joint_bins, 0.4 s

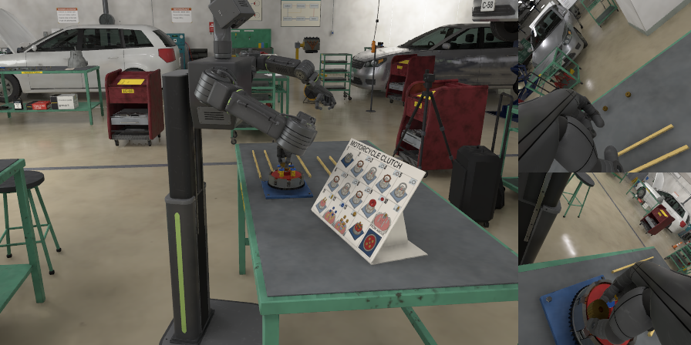R joints 65 19 -94 113 90 -61 -46, 267 73 988, 0 0 -100, -70 72 0, 10, tips 14 23 104, 14 55 105, 5 38 53, -9 36 47, -18 35 43. L joints 60 102 -62 132 60 -66 65, 402 421 1138, 0 0 -100, -91 -42 0, 16, tips 14 -19 91, 14 -59 91, 5 -37 62, -8 -33 56, -18 -33 50. Torso joints 852. Base. Camera 474 -1608 1504, -17 94 -31, 98 18 0

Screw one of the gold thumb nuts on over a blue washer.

125 89 127 92 142 111 92 0 128 128 128 128 128 128 128 128 128 128 128 128 128 128 128 128 128 128 129 128 127 129 51 128 128 128 128 128 128 128 128 128 128 128 128 128 128 128 128 128 128 128
